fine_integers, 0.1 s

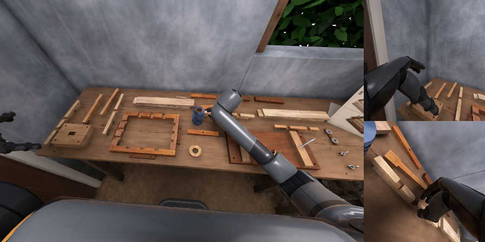R 592 -220 43, -2 -40 -92, 100 -6 1, 26, tips 17 26 124, 25 68 125, 6 68 125, -13 40 67. L 291 490 250, 74 -15 -66, -53 -73 -42, 96, tips 17 13 122, 29 -106 123, 6 -107 125, -13 -40 67. Base. Head 4 54. Camera 123 5 582, 59 4 -81, 7 -100 0
59212,-21993,4336,20606,19290,-4288,2594,1655,2563,12364,2543,6808,12480,560,6806,12453,-1312,4048,6689,29055,48990,25002,-25053,10676,-12093,9600,1682,1299,12184,2906,-10601,12348,560,-10693,12458,-1307,-3998,6706,0,0,0,704,9428

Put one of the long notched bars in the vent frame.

59226,-21985,2923,20598,19281,-4240,2590,1656,2545,12366,2518,6812,12501,560,6767,12476,-1314,4047,6699,29060,48983,25006,-25050,10677,-12096,9600,1686,1269,12194,2906,-10601,12348,560,-10693,12458,-1295,-3999,6694,10,-1,-1,718,9415
